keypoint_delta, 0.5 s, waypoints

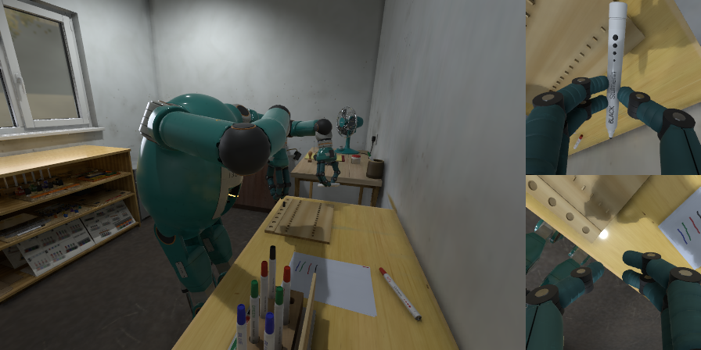R 45 268 703, 0 100 -3, 45 -3 -89, 18, tips 0 -18 145, 12 18 146, -12 17 147. L 282 307 935, 12 94 -31, 93 0 37, 7, tips 0 12 145, 12 -12 146, -12 -12 146. Base. Camera 428, 0 28 96, 100 -1 0

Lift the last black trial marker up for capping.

R538555682486498502515501513t500500500i500500500m500500500 L500500500493500496506500502t500475486i500519491m500519491
